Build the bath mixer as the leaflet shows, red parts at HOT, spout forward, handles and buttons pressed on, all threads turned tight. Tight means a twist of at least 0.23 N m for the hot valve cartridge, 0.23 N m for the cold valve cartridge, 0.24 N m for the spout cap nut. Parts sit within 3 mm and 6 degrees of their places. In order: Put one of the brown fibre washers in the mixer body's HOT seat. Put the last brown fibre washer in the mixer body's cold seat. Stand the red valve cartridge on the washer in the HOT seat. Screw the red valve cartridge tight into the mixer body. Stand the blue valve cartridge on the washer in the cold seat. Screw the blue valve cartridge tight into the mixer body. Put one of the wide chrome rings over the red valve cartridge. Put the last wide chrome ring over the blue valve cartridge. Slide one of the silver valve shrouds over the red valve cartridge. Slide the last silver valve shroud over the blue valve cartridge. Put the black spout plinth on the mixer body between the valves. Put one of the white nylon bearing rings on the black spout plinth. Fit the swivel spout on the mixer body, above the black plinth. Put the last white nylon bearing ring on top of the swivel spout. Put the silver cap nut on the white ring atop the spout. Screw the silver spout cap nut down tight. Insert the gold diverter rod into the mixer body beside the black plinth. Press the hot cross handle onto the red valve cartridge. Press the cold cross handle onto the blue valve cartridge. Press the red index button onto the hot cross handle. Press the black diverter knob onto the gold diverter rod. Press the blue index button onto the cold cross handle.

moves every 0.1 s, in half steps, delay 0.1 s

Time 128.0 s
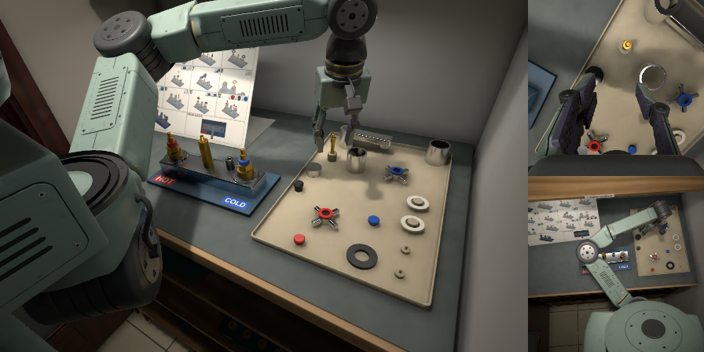C536 R535576385498598520600501505051e447524384

R558518512
R543512508506502498500
R525508507
R510502503
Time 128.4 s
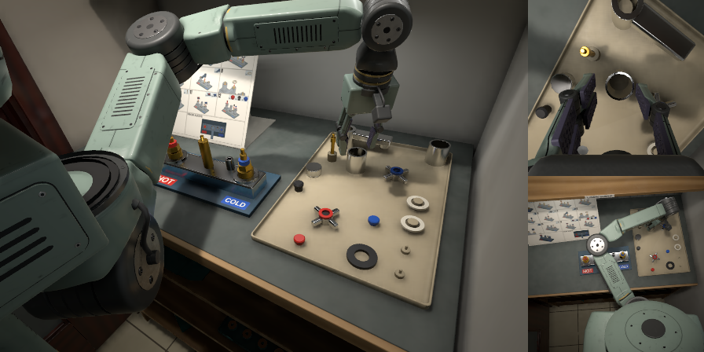C536 R545579387499597524600500504051e456525384

hold
hold
hold
R500510500
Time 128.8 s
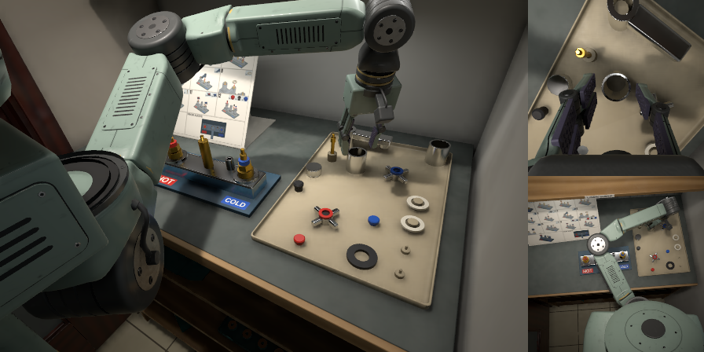C536 R545579387499597524600500504051e456525384

R500520500
R500530500
R500532500
R500524500
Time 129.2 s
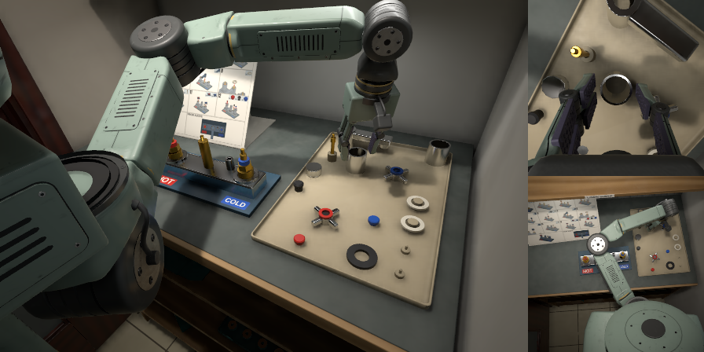C536 R545584387499597524600500504051e456527385

R500512500
hold
hold
R500500500500500500483
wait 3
